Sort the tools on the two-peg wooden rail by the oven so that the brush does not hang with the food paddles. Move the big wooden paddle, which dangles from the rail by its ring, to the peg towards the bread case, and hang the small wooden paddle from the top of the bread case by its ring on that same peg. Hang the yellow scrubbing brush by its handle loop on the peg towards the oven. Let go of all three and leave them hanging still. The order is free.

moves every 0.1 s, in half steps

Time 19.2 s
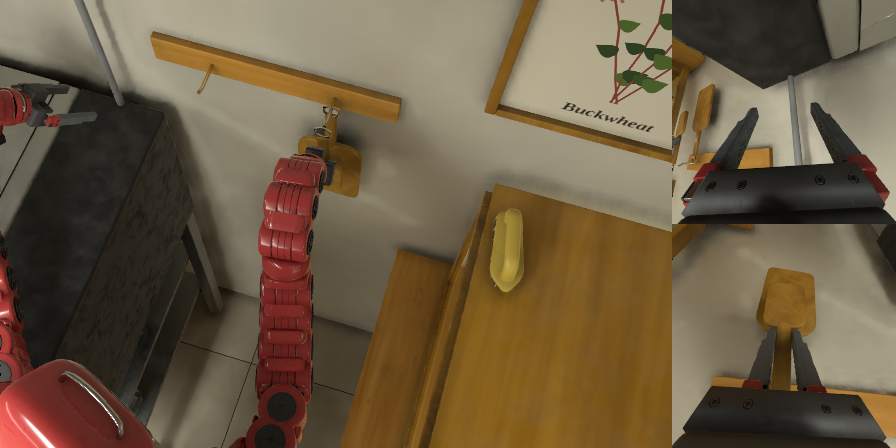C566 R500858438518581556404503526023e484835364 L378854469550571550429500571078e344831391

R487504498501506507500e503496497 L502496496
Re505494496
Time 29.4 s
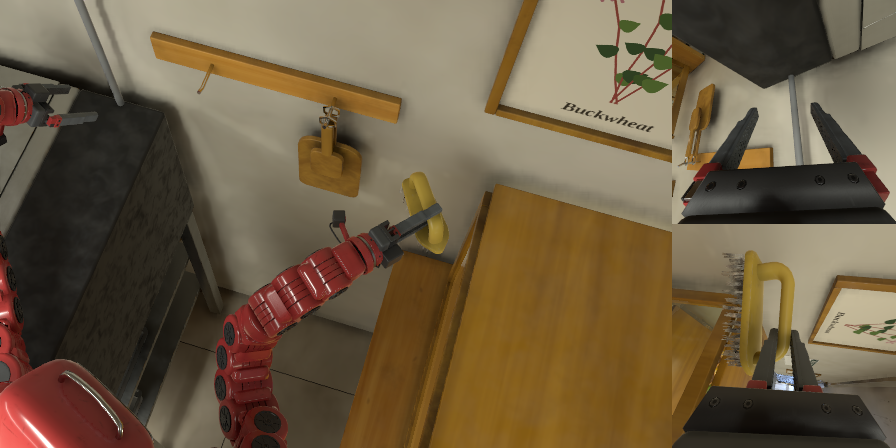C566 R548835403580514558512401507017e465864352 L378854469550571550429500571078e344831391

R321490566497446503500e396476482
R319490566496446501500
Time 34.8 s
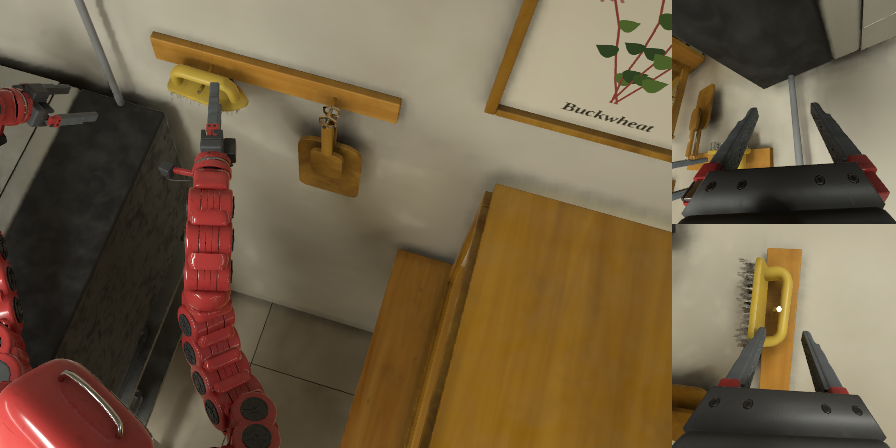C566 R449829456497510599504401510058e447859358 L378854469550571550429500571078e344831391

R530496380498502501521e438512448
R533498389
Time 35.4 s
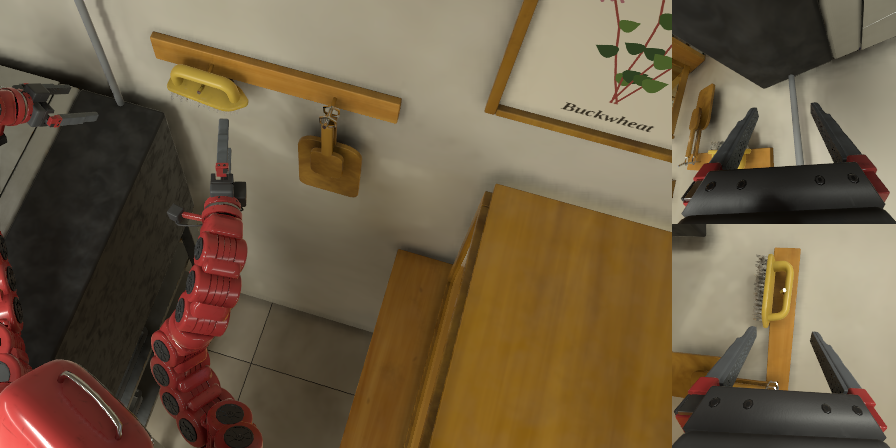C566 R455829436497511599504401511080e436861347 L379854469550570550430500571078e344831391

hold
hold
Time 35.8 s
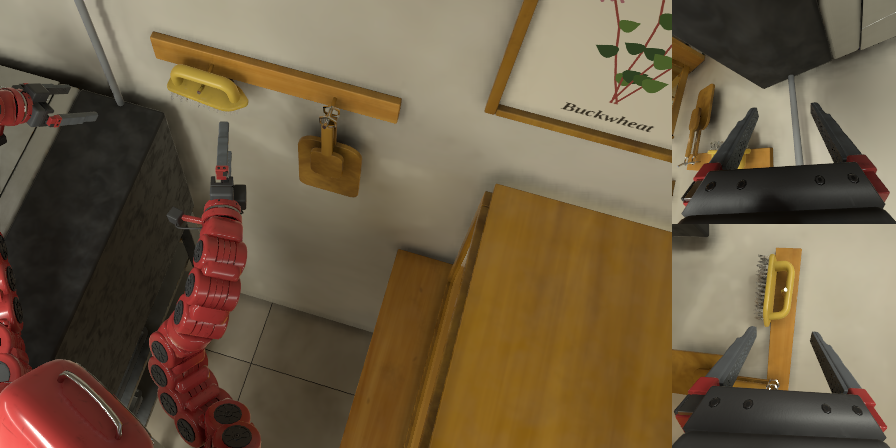C566 R455829435497511599504401511080e435861347 L378854469550570550429500571078e344831391

hold
hold
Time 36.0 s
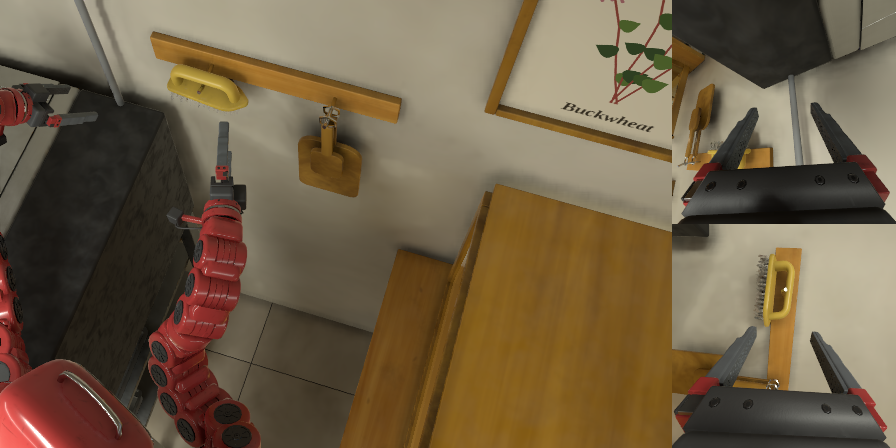C566 R455829435497511599504401511080e435861347 L378854469550570550429500571078e344831391

hold
hold
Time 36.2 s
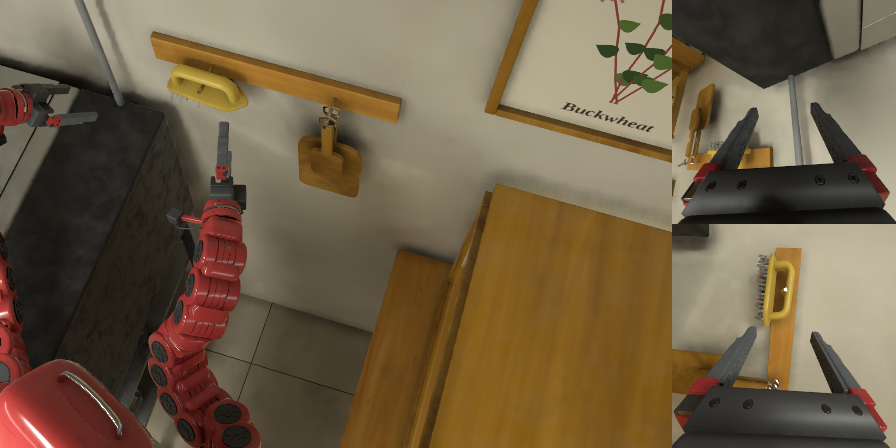C566 R455829435497511599504401511080e435861347 L378854469550570550429500571078e344831391

hold
hold
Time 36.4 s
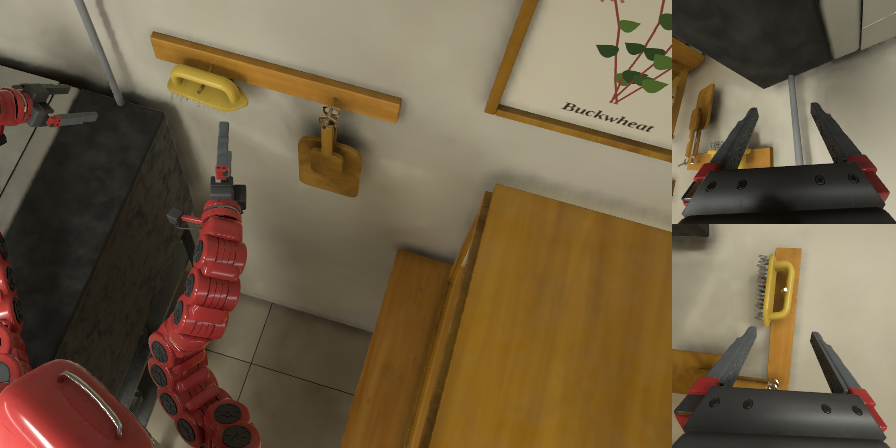C566 R455829435497511599504401511080e435861347 L378854469550570550429500571078e344831391

done
